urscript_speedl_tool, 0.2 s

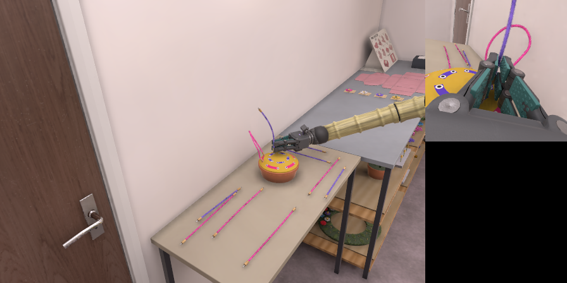R 230 726 1263, -94 -3 -35, -35 0 94, 7. Base. Camera 847, -4 48 88, 100 8 0

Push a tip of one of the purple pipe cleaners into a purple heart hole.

speedl(in_tool([-0.025, -0.003, 0.000, 0.01, -0.03, -0.01]), a=5)
rq_move(246)
set_base([0.000, 0.000, 0.00])
